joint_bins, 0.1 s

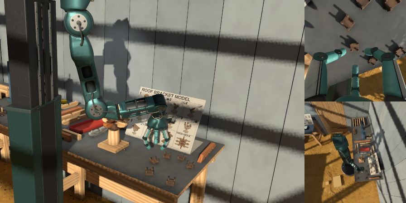R joints -24 5 96 39 -90 107, 370 206 97, 1 1 -100, 19 -98 -1, 55, tips 0 -36 153, 31 18 153, -31 18 153. Torso joints 752. Base. Camera 591 -1051 696, -19 94 -29, 97 22 7

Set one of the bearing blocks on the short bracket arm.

127 128 122 128 131 123 95 128 128 128 128 128 128 128 128 128 128 128 128 128
